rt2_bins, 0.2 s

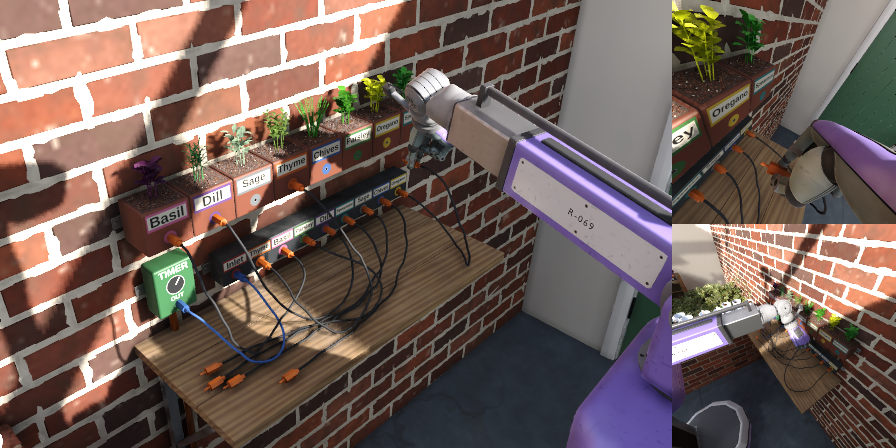R 701 -214 262, 32 12 -94, 1 -99 -13, 0, tips 15 37 122, 16 60 122, 7 33 70, -8 29 64, -17 31 57. Base. Camera -27 817 878, 58 -62 -53, -73 -68 0

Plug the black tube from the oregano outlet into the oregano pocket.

0 152 112 130 124 132 113 255 128 128 128 128 128 128 128 128 128 128 128 128 128 128 128 128 128 128
